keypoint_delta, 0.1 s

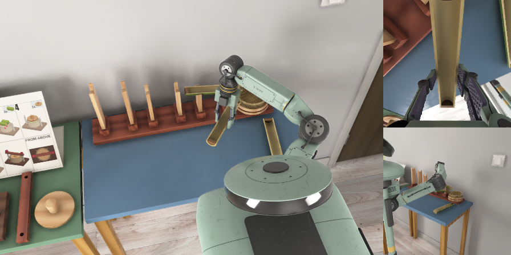R 74 1213 981, -10 97 -21, 89 -1 -45, 43. Base. Camera 1341, -4 79 61, 100 5 0

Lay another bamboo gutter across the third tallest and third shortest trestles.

R458475512496498510476499496 B500500500
